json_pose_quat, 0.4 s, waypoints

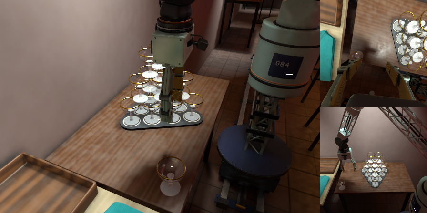R 728 -354 255, -2 0 -100, -100 -8 2, 106. Base. Camera 1268 -163 647, -75 -33 -57, -40 92 0
{"arm": {"position": [0.728, -0.354, 0.255], "rotation": [0.009, 0.735, -0.678, -0.009], "gripper": 0.106}, "base": [0.000, 0.000, 0.000]}

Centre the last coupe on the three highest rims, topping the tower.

{"arm": {"position": [0.834, -0.313, 0.169], "rotation": [0.001, 0.736, -0.677, 0.000]}}
